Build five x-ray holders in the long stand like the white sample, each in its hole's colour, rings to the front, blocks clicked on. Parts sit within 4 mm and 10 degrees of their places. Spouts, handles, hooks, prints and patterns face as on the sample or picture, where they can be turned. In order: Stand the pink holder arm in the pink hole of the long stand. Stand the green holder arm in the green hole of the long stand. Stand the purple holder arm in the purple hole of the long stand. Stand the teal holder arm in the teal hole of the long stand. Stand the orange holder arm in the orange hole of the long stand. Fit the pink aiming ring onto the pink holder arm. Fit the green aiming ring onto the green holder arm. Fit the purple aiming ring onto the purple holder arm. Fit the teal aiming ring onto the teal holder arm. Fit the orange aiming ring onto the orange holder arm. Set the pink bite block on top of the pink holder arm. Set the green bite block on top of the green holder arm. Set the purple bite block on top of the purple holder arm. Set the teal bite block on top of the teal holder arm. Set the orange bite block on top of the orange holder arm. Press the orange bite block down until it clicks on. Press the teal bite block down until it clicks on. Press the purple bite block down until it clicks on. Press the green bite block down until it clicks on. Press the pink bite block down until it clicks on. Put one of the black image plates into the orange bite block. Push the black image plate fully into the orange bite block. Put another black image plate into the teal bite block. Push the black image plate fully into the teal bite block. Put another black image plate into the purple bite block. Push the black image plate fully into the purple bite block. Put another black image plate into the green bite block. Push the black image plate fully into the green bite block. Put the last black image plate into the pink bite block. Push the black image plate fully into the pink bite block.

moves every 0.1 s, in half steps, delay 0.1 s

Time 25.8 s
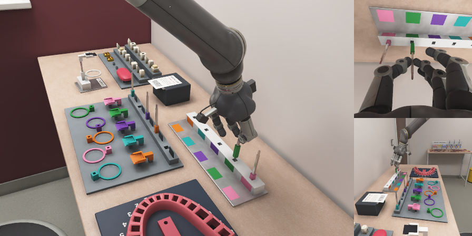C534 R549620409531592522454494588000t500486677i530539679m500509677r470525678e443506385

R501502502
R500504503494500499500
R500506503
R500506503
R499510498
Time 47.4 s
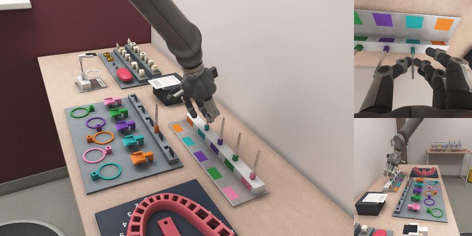C534 R532629445532593519454498589000t500487677i530539679m500510677r470525678e440498410

hold
R500500500t500482499m500511499
Rt500482497m500510498
Rt500484496
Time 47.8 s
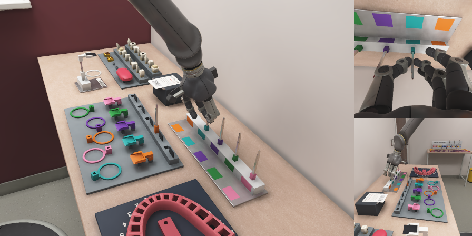C534 R532629445532593519454498589002t500485676i530539679m500510676r470525678e440498410

Rt500489499m500513501
Rt500499501m500506502
Rt500504503m500503503
Rt500506502
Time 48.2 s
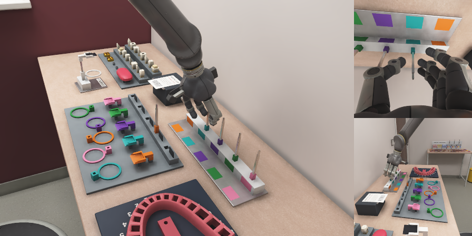C534 R532629445532593519454498589032t500469674i530539679m500524676r470525678e440498410

hold
Rm500499501
hold
Rm500499500
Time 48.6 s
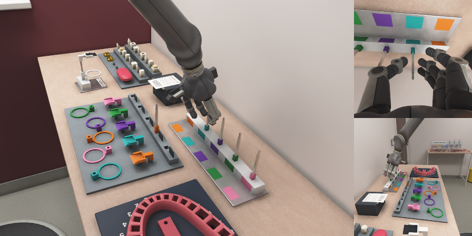C534 R532629445532593519454498589026t500474676i530539679m500523678r470525678e440498410

hold
R497494500
R488468494
R476440488
R458422487
R440422487501502502500
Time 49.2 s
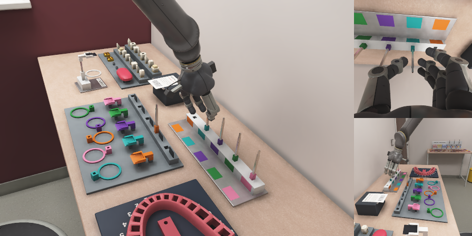C534 R529623444533593519454498589025t500475676i530539679m500523678r470525678e437492408

R422442488502502503500
R405466493502502503500
R396486497502502503500
R396498500502502503500
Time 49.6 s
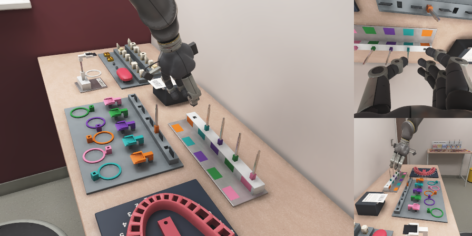C534 R513610442532592520455496589025t500475676i530539679m500523678r470525678e425475404

R407512499
R424522499501500502500
R457518499
R487506500
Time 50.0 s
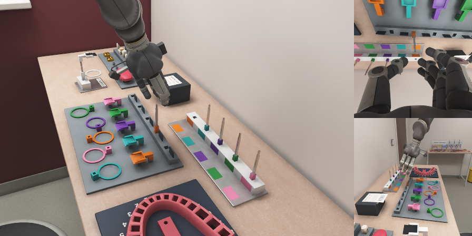C534 R492612441532592521456495590025t500475676i530539679m500523678r470525678e418467403

hold
hold
R501520502
R501542502
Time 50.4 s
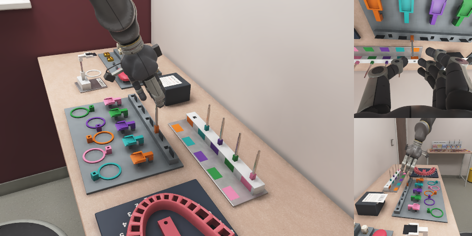C534 R491612441531593521456495590025t500475676i530539679m500523678r470525678e418467403

R501558502
R500562500
R499552498
R499536498
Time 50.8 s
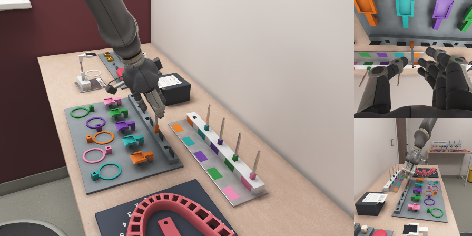C534 R491624442531593521456494590025t500475676i530539679m500523678r470525678e425474404

R500518500
R500506500
hold
hold
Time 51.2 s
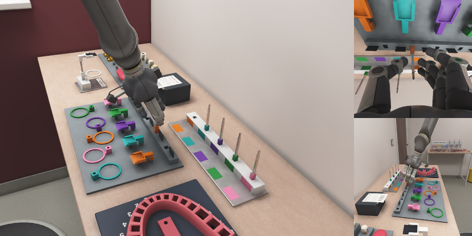C534 R491629442531593521456494590025t500475676i530539679m500523678r470525678e428478404

Rt500512500m500484498
hold
Rm500486498
hold
Rt500506499m500493497
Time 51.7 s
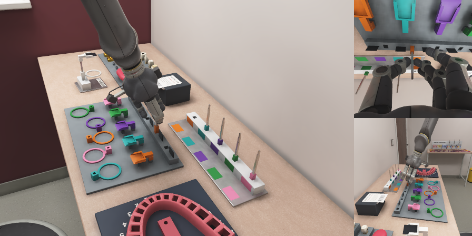C534 R491629442531593521456494590003t500484677i530539679m500510677r470525678e428478404

Rt500509498m500489495
Rt500511497m500486493
Rt500513495m500483491
Rt500513494m500480489
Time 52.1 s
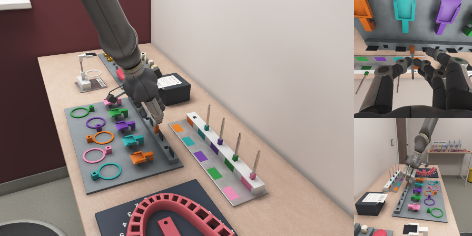C534 R491629442531593521456494590001t500486677i530539679m500510677r470525678e428478404

Rt500514493m500478489
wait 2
R499480498
R499460498
R498442501
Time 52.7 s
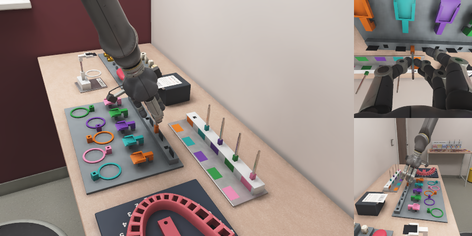C534 R491627441531593521456494590000t500486676i530539679m500510677r470525678e427477404

R502432503
R518424511e459462508
R537428523e469474518
R560454540e499502528
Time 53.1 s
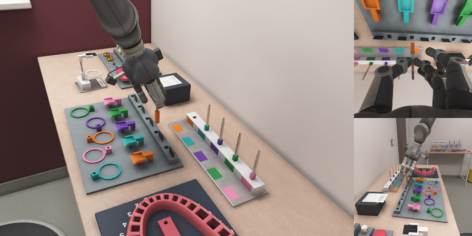C534 R492613442532592521456495590000t500486676i530539679m500510677r470525678e419468404

R579484553500498500500e527530537
R587502557e543546541
R586510556500498500500e544554539
R576524548e546562535
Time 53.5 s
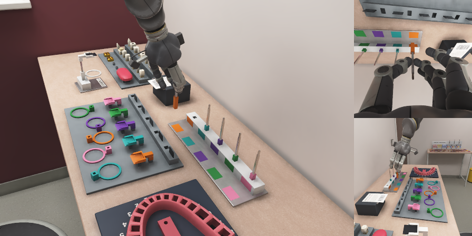C534 R508607453531593521455494589000t500486676i530539679m500510677r470525678e422473411

R564538542502498499500e544564529
R543548528
R521550512
R505536504
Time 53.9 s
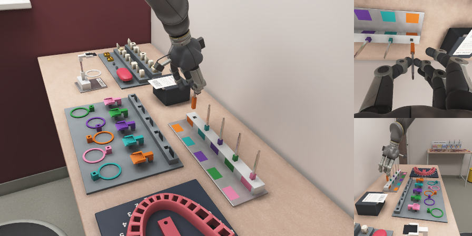C534 R521613462530593522454494589000t500486676i530539679m500510677r470525678e432486418

R501518502
R500508500
hold
hold
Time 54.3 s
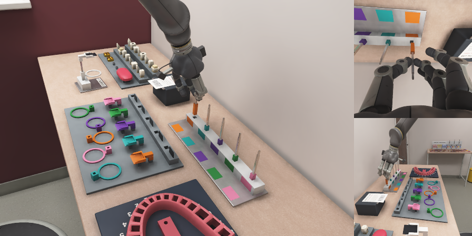C534 R523620463531593522454494589000t500486676i530539679m500510677r470525678e434490419

hold
R500504500496500498500
R500510500495500496500
R500514503
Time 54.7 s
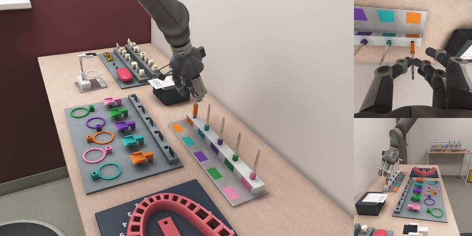C534 R523621463531593521454496589000t500486676i530539679m500510677r470525678e434490420

R499516498
R500520497500502500500
R500526500
R500528503
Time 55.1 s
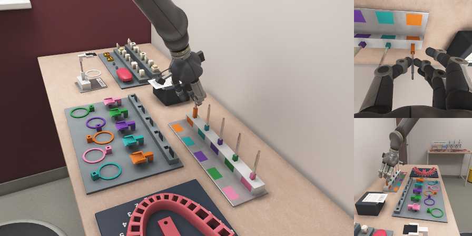C534 R523625463532593520455497589000t500486676i530539679m500510676r470525678e435492421

R500524500
R499514498
R499504498
hold
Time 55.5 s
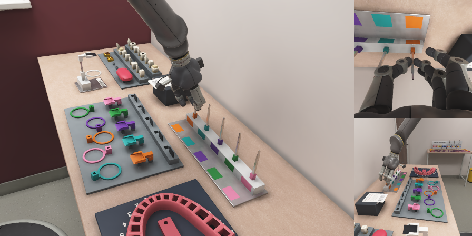C534 R523630463532593520455497589000t500486676i530539679m500510676r470525678e436495422

hold
Rt500487500i500489500m500512500
Rt500480498i500483499m500510498
Rt500483497i500477494m500510498
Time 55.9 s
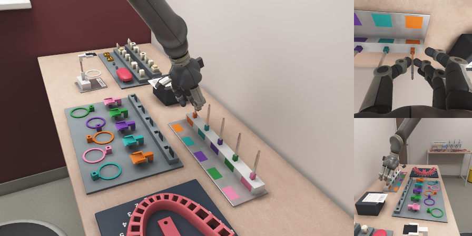C534 R523629463532593520455497589006t500483676i530535679m500512676r470525678e436495422

R500500500t500486499i500477493m500512500
Rt500499501i500478491m500506502
Rt500504502i500479490m500503503
Rt500507501i500480488
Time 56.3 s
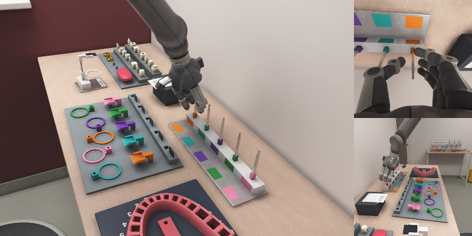C534 R523629463532593520455497589032t500469675i530508671m500524676r470525678e436495422

Ri500483489
Rt500503500m500499501
Ri500495496
hold
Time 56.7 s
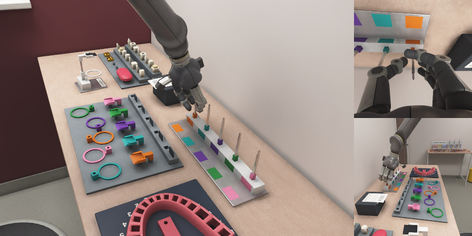C534 R523629463532593520455497589025t500475676i530489659m500523678r470525678e436495422

hold
hold
hold
R488468494
R473436487
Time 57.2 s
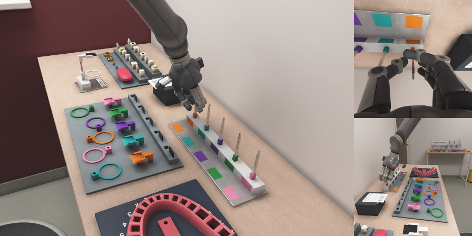C534 R522629463532593520455497589025t500475676i530488658m500523678r470525678e436495422

R454422475
R437432462
R424464452
R412498446
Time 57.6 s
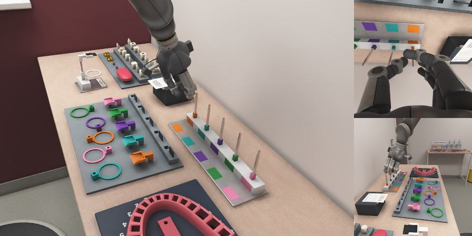C534 R512614456533592520455497589025t500475676i530488658m500523678r470525678e427480417

R409518441
R409522441501500502500
R409522441
R409522441500502503500
